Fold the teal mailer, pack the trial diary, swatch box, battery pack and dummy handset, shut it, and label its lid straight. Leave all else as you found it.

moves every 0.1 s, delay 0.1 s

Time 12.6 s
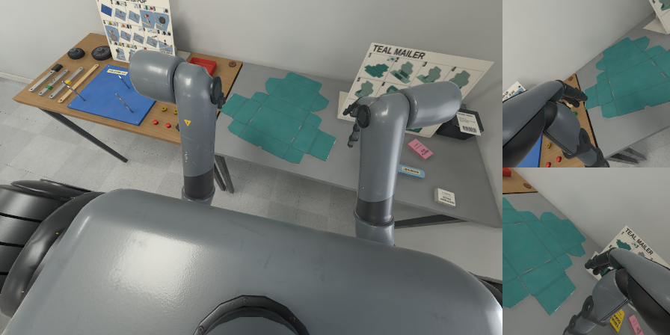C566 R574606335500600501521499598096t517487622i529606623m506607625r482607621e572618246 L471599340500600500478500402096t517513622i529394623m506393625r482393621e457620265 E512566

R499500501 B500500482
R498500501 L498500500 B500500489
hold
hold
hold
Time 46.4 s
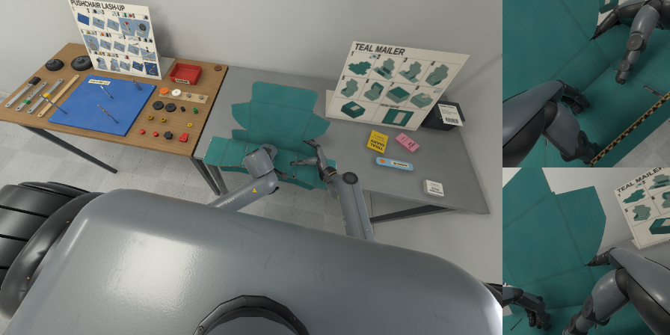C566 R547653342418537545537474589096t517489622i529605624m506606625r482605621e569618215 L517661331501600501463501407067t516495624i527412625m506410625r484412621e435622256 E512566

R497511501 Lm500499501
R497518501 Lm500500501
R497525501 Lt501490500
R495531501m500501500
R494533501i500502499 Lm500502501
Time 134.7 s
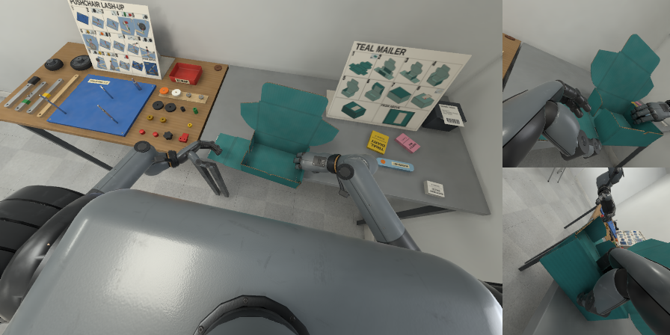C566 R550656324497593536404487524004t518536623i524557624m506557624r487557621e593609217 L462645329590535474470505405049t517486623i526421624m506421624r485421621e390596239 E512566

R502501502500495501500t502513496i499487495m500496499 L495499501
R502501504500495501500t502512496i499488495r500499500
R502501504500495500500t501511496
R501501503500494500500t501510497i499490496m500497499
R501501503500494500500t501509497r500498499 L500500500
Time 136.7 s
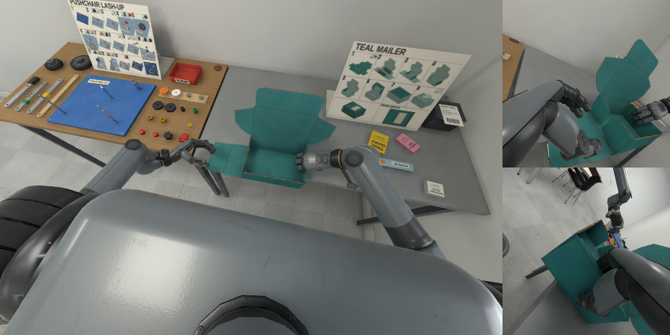C566 R550656325489593535401487503005t517535623i524557624m506556625r487555620e598606225 L458644329590535473470505405049t517486623i526421624m506421624r485421621e389595239 E512566

Rt500507498i500492497 L494504498507505502500t500502500i500497500m500497500r500497500
R499500499t500502499i500497499m500499499 L488509497514509505500t500508500i501492500m500491500r499491500
R499499500t500499500i500501500m500501500r500501500 L486510497516511506500t500513500i501487500m500487500r499486500
R500499500t500499500i500502500m500502500 L485510497516511506500t500517500i502484500m500484500r499485500
R500498500t500499500i500502500m500502500r500503500 L485510497515511506500t500516500i501486501m500483501r499485500
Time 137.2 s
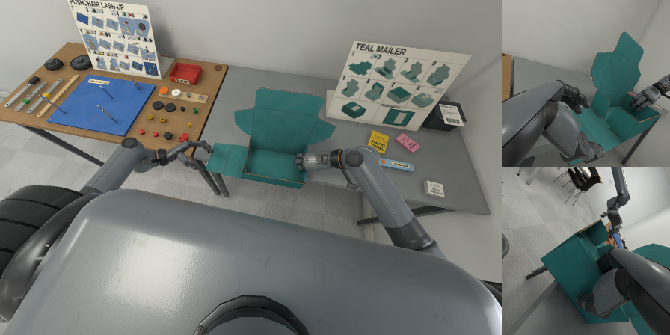C566 R550655325489593534401487503007t517534623i525558625m506557625r487555620e598606225 L453647327584546470457520412069t517496623i527410625m506410624r483409621e391597241 E512566

R500498500t500498500i500502500m500503500r500503500 L485511496515512506500t500517497i502484497m500483499r498483498
Rt500494500i501506500m500507500r499508500 L485511496516512506500t500517494i502484494m500483495r498483495
Rt500489500i501511500m500513500r499510500 L487509496515510505500t500518492i502483490m500484491r498484492
Ri501510500r499510501 L492506497509506503500t500516490i502484489m500486490r498485491
Rm500507500r499509501 Lt501516489i502486490m500488491r499486490
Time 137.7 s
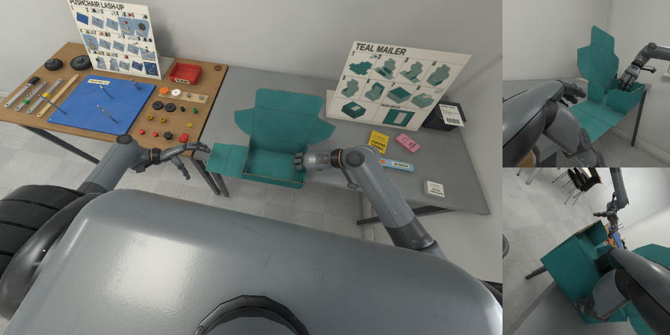C566 R550655325489593535401487503026t517525623i525568625m506568624r486565620e598606224 L445653325573562470439538430096t516524617i530384617m506383618r481383615e392599244 E512566

L500500500500501501500i501489491m500488491
Lt500506495r499493494
hold
R499489500t500495500i501505500m500505500r500505500 L495504499505504502500t500501498
R499469499t500489500i501511500m500511500r499511500 L485511495516511506500i500499500
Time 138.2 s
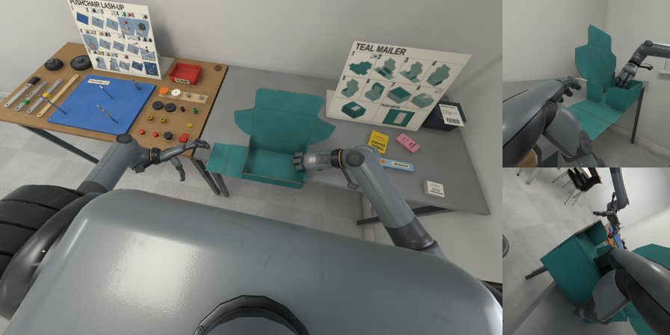C566 R550655325489593534401487503034t517522623i526572625m506572625r485572621e598606225 L445654325571564470437538432096t517536607i532371606m506369608r480370605e392599245 E512566

R494459500497501499500t500485500i501515500m500515500r499513500 L478516493524517509500
R485463503493503498500t500486500i501513500m500513500r499513500e503499517 L476517492526519509500e496497507
R475474508487506496500e496505531 L475518493526518510500
R466484512482508495500 L475520492526518510500
R465498513481508495500 L478526493523517509500
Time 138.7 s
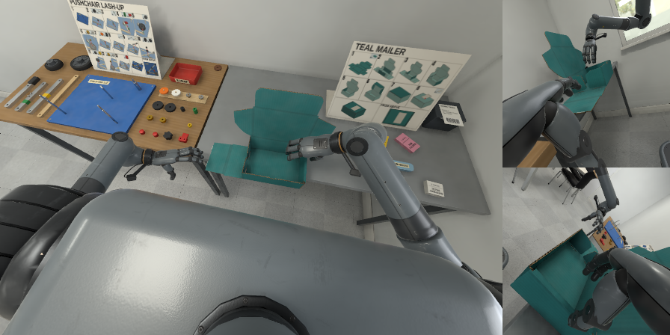C566 R542637326494597522401492510069t517504623i527589625m506590625r484589621e600605232 L432664322552584485416548475096t517537606i532370607m506369608r480369604e391599248 E512566

R468512512483508496500 L483537496519515508500
R477527508487506497500 L491545499513510506500
R490539503 L499549502506504503500
R498545500 L503540503502501501500
R501544499 L503519501
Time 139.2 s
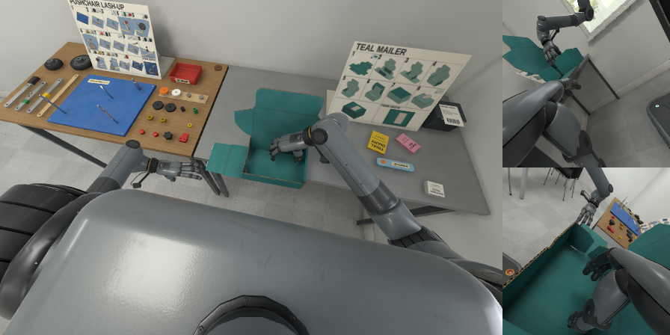C566 R531650330501600499402501521070t517503623i527590625m506590625r484590621e593608249 L427686322542591498410542503096t517537606i532370607m506369608r480369604e395603254 E512566

R501536498
R500525498
R501515499
R502514499499500499500
R502514499t500501501m500503501 L500501502
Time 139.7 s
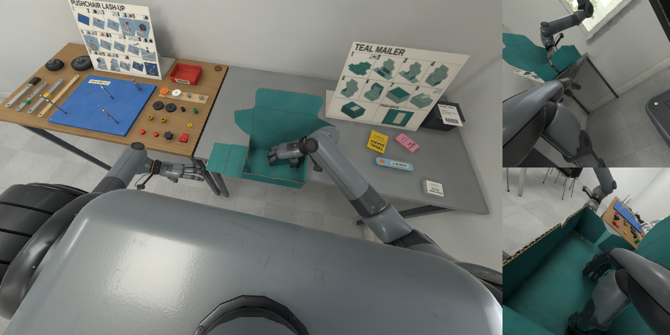C566 R530661331499600501402499521069t517503623i527589625m506588624r484590621e590610248 L427688323542591499409542503096t517537606i532370607m506369608r480369604e398605258 E512566

R502514499i500502500
Rm500504501 L500500502
hold
Rt499502500i500503500m500505501
L500500503
Rm500506502
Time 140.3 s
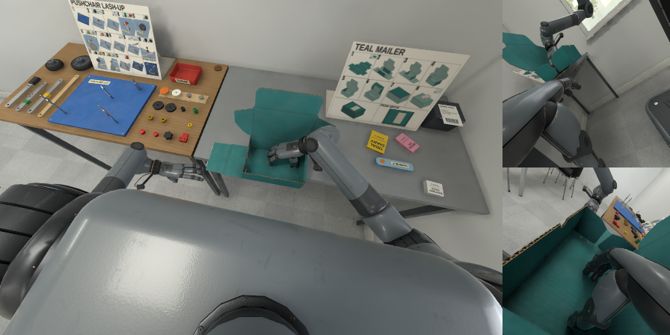C566 R530661331499600501402499521069t517503624i527588624m506588624r484590621e590610248 L427688322542591499409542503096t517537606i532370607m506369608r480369604e397605257 E512566

Rm500506502 L500501503
Ri500503500
Ri500504500m500507502
L502501502
Rt499502500m500508502 L513500504
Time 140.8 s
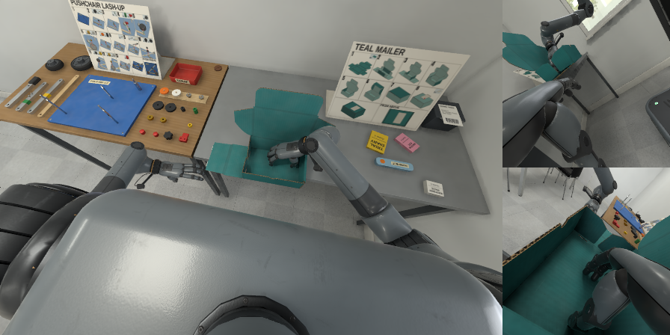C566 R530661331499600501402499521069t517503624i527589625m506588624r484590621e590610248 L426688323542591499409542503096t517537606i532370607m506369608r480369604e398605258 E512566

L524499506
L526495507499499500500
Ri500503500m500509502 L521489507
L513481506500500501500
Ri500499500 L506474507500501502500e489490493
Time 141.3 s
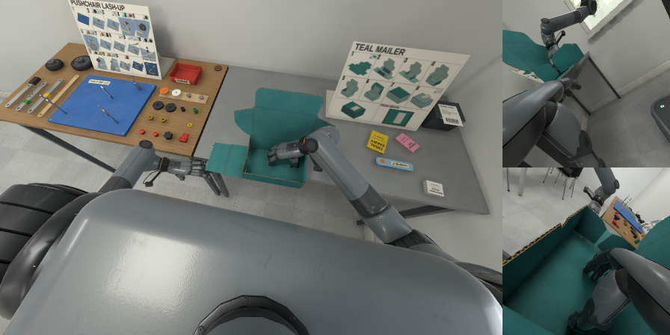C566 R530661331499600501402499521071t517503623i528592625m506588624r484590621e590610248 L436685325542591499409542502096t517537606i532370607m506369608r480369604e399606256 E512566

Ri500497500m500510502 L503471507e487489495
Rt498503501 L503471508500501501500
Rm500511502 L506472510500501502500
Ri500498500 L509474512500501502500
Rm500512502 L512475513500502502500
